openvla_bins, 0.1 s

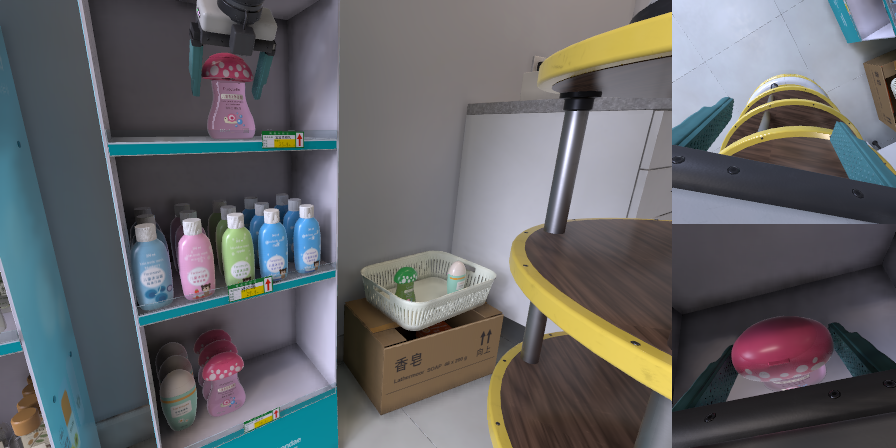R -198 -247 617, -37 51 78, 86 -13 50, 98. L 120 -299 189, -1 96 28, 24 -27 93, 110. Camera 824, 1 -96 -28

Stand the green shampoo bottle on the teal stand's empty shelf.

132 129 121 128 128 128 227 128 128 128 128 128 128 255
